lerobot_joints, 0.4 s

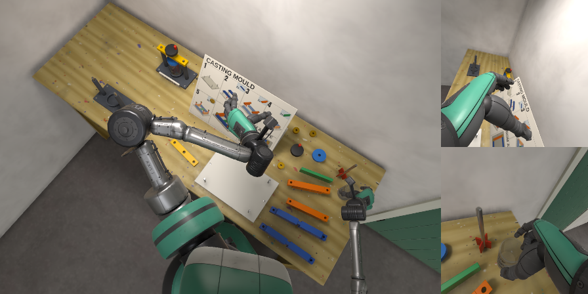R joints 60 18 -71 74 -156 61 -89, 623 4 88, 14 36 -92, 93 -37 0, 48, tips 15 3 125, 15 90 126, 6 44 74, -10 40 66, -22 39 60. L joints 6 120 19 141 -111 113 3, 367 398 454, 75 39 -54, 46 -89 -1, 96, tips 15 12 123, 20 -106 124, 4 -101 125, -13 -105 122, -28 -104 102. Torso joints 328. Base. Camera 60 102 1282, 18 27 -95, 83 -55 0
{"right_j1.pos": 60.3, "right_j2.pos": 17.5, "right_j3.pos": -71.0, "right_j4.pos": 74.3, "right_j5.pos": -155.7, "right_j6.pos": 61.3, "right_j7.pos": -89.3, "right_grip.pos": 50, "right_thumb_x.pos": 15.1, "right_thumb_y.pos": 3.1, "right_thumb_z.pos": 124.8, "right_index_x.pos": 15.3, "right_index_y.pos": 89.7, "right_index_z.pos": 125.7, "right_middle_x.pos": 6.3, "right_middle_y.pos": 43.6, "right_middle_z.pos": 74.3, "right_ring_x.pos": -9.6, "right_ring_y.pos": 40.3, "right_ring_z.pos": 65.7, "right_little_x.pos": -21.5, "right_little_y.pos": 39.1, "right_little_z.pos": 59.5, "left_j1.pos": 6.1, "left_j2.pos": 119.9, "left_j3.pos": 19.3, "left_j4.pos": 141.2, "left_j5.pos": -111.2, "left_j6.pos": 112.9, "left_j7.pos": 2.8, "left_grip.pos": 100, "left_thumb_x.pos": 15.0, "left_thumb_y.pos": 12.0, "left_thumb_z.pos": 123.1, "left_index_x.pos": 20.5, "left_index_y.pos": -105.6, "left_index_z.pos": 124.2, "left_middle_x.pos": 4.0, "left_middle_y.pos": -100.9, "left_middle_z.pos": 125.3, "left_ring_x.pos": -12.5, "left_ring_y.pos": -104.8, "left_ring_z.pos": 121.7, "left_little_x.pos": -28.1, "left_little_y.pos": -104.1, "left_little_z.pos": 102.4, "t1.pos": 328.3, "forward.pos": 0.0, "left.pos": 0.0, "turn_left.pos": 0.0}

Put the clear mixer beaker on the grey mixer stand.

{"right_j1.pos": 60.3, "right_j2.pos": 17.5, "right_j3.pos": -71.0, "right_j4.pos": 74.3, "right_j5.pos": -155.7, "right_j6.pos": 61.3, "right_j7.pos": -89.3, "right_grip.pos": 51, "right_thumb_x.pos": 15.1, "right_thumb_y.pos": 2.8, "right_thumb_z.pos": 124.8, "right_index_x.pos": 15.4, "right_index_y.pos": 89.9, "right_index_z.pos": 125.7, "right_middle_x.pos": 6.3, "right_middle_y.pos": 43.6, "right_middle_z.pos": 74.7, "right_ring_x.pos": -10.2, "right_ring_y.pos": 40.0, "right_ring_z.pos": 65.9, "right_little_x.pos": -20.5, "right_little_y.pos": 39.1, "right_little_z.pos": 59.3, "left_j1.pos": 6.1, "left_j2.pos": 119.9, "left_j3.pos": 19.3, "left_j4.pos": 141.2, "left_j5.pos": -111.2, "left_j6.pos": 112.9, "left_j7.pos": 2.8, "left_grip.pos": 75, "left_thumb_x.pos": 15.0, "left_thumb_y.pos": 11.9, "left_thumb_z.pos": 123.1, "left_index_x.pos": 15.4, "left_index_y.pos": -105.6, "left_index_z.pos": 124.2, "left_middle_x.pos": 6.1, "left_middle_y.pos": -43.9, "left_middle_z.pos": 78.3, "left_ring_x.pos": -9.9, "left_ring_y.pos": -39.8, "left_ring_z.pos": 69.2, "left_little_x.pos": -21.1, "left_little_y.pos": -38.3, "left_little_z.pos": 65.4, "t1.pos": 328.3, "forward.pos": 0.0, "left.pos": 0.0, "turn_left.pos": 0.0}
